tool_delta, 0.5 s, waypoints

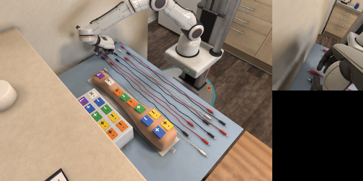R -254 822 981, -22 96 16, 75 7 65, 7, tips 25 46 155, 25 88 157, 9 62 106, -14 57 94, -31 55 85. Base. Camera 860, -3 79 62, 100 3 0

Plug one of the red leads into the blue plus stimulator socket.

R498532536500499498499t500500500i500500500m500500500r500500499l501500499
